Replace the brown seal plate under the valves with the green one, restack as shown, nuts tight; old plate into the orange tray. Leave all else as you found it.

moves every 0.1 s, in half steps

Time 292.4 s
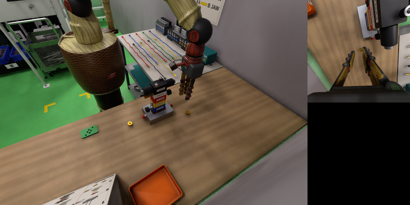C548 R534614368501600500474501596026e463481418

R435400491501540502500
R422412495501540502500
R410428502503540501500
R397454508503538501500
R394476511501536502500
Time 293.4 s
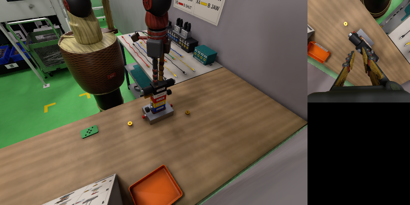C548 R501595369501600500525500597026e439460426

R496498501
hold
hold
R494508500
R494522502502500499483
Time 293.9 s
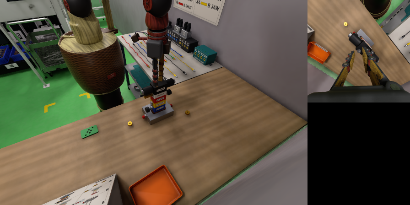C548 R500596369500600500524500597026e439460426

R494530502
R496524501
R496512501
hold
Re511492490
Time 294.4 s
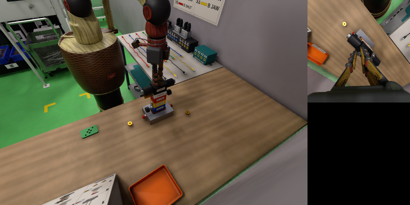C548 R500601369500600500524500597013e441463424

hold
hold
R496496501500500500496
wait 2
R496474501
R494452500500502500500
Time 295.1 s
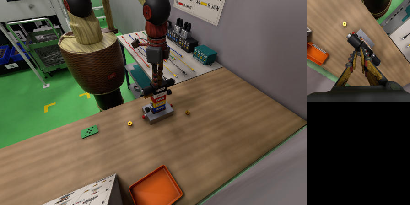C548 R500600369500600500524500597012e441461424

R481438494500510500500
R462450483500518500500
R438476469500528500500
R420506458500534500500
R410538455500538500500
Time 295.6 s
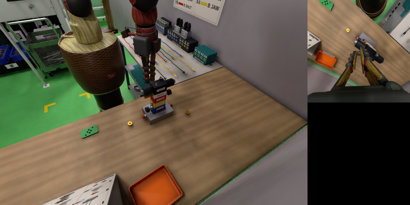C548 R489592364501600500541500591012e433457425

R411558457500540500500
R417576463501540502500
R425584467501540502500
R431592471498540501500
R436594474498542501500
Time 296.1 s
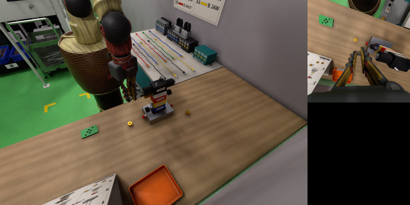C548 R470610354501600501570499571012e430464413

R440598479498542501500
R444600479498540501500
R447604480498540501500
R451606481498540501500
R456608483498540501500
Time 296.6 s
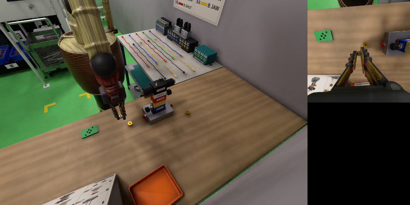C548 R456636349500600501591499542012e430478398

R459606487498540501500
R467590490497534499500
R477570493497526499513
R489546498497514499500
R498526501
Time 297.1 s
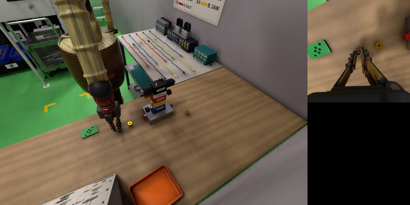C548 R449658346501600501598499518012e430493387

R501510502
R501502502498500501500
hold
hold
hold
hold
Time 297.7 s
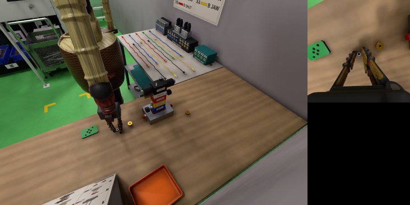C548 R449659346501600500599499517024e430494386

hold
R501482502
R501458504500502500500
R509424514500514500500
R516400528500528500500
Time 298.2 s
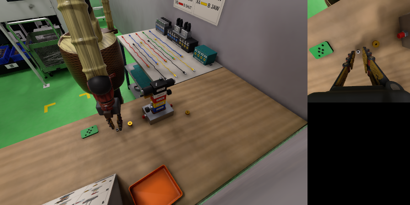C548 R450650347501600500599499511025e429489390

R528388539498536501500
R536392549500538500500
R542398555502540499500
R545400556502540499500
R548400558503540501500
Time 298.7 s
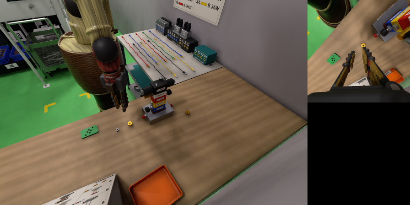C548 R460624359501600499597499478025e429469409

R548402558502538499500
R550404559504538499500
R554406557504540499500
R561408555504540499500
R570414550502540499500
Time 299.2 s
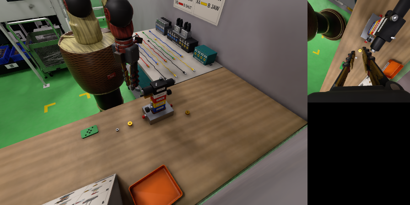C548 R473601373501600499584499446026e427456427

R583426545502540499500
R596444539502538499500
R608470530504538499500
R611494521504538499500
R593512512502532499500
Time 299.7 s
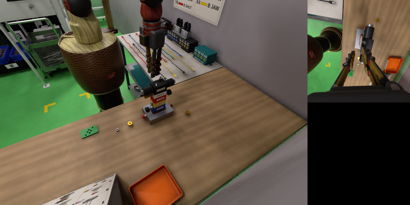C548 R498592381499600500562500422025e434455433

R567516504501524497500
R533510503
R509502501501504497500
hold
hold
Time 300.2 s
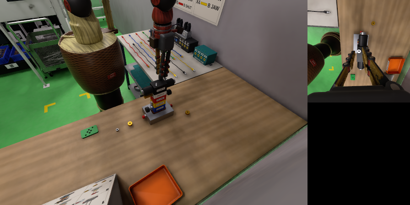C548 R505595381500600500556500417025e440458431

hold
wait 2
R498498501
hold
hold
R498510501
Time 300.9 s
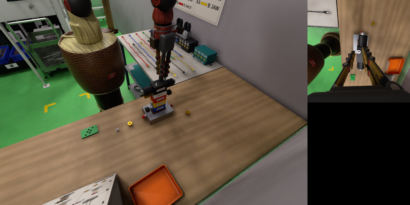C548 R505595381500600500556500417025e441458431

R498522501500502500484
R496528499
R496522499
R496512499
Re512498492
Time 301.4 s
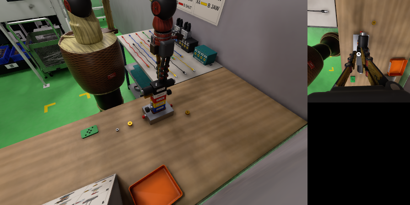C548 R505601381500600500555501417014e443461429

hold
hold
R498498501500500500496
hold
hold
R497474499
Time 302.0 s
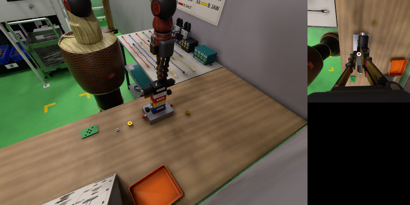C548 R505601381500600500555500417013e443460429

R497450497
R493434486
R488440466
R479464440500502500500
R471494417500504500500
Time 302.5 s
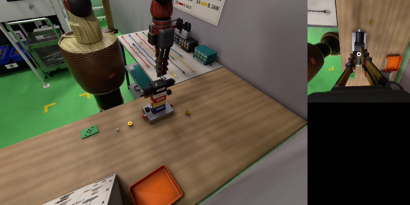C548 R504589375500600500555500417012e439457429

R461530408500504500500
R458554411
R455576425498502501500
R455584437498504501500
R457594449
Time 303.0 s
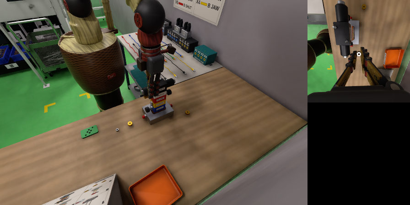C548 R494603354500600501553501415012e441466414

R458600458497504499500
R458604466
R460606471497504499500
R460610478
R464610483498504501500
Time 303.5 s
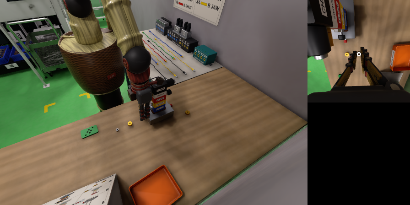C548 R485630345500600501550501413012e444481400

R465612491
R468608494497502499500
R472592499497502499500
R480572503497502499513
R491546503
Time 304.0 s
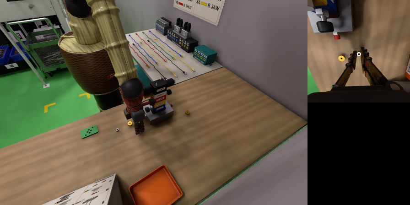C548 R478655343500600501548501412012e446497390

R496528506
R501510502
hold
hold
hold
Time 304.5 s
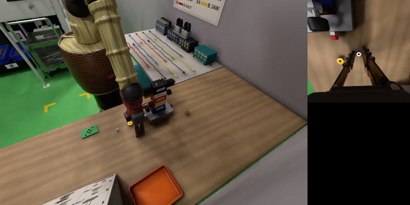C548 R478659343500600500548500412025e447499389

hold
hold
R499480503
R501456502498500501535
R510422499496500506500
R519402500493500511500
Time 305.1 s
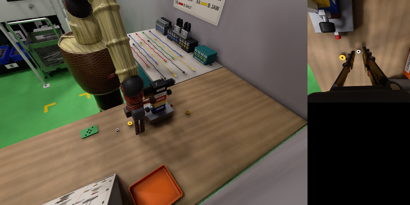C548 R479649343498600498548499412027e446494392

R535392496493500515500
R546394497493502517500
R557396499493502517500
R561400504493500517500
R565400509491500516500
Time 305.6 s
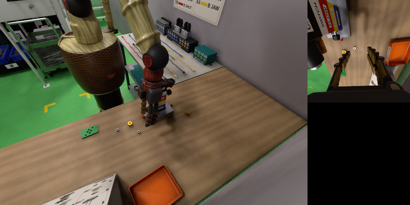C548 R491624343485598492548500412060e450482403

R563404518491500516500
R562406527493500515500
R560410538493500517500
R558414550493500517500
R554422564493500515500
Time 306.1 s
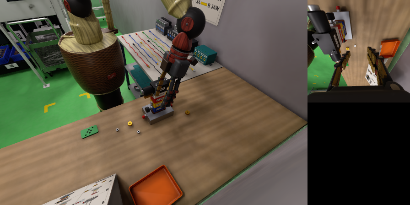C548 R507602352471595484548500412060e458476415

R547434579493500515500
R537446593493500515500
R523470604493500517500
R513492604493500515500
R503512588494500513500
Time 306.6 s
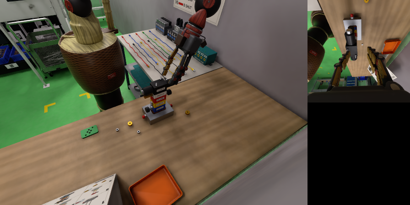C548 R515594375460589477548499412060e464473430

R498518562497500510500
R495516534500502506500
R496506514
hold
hold
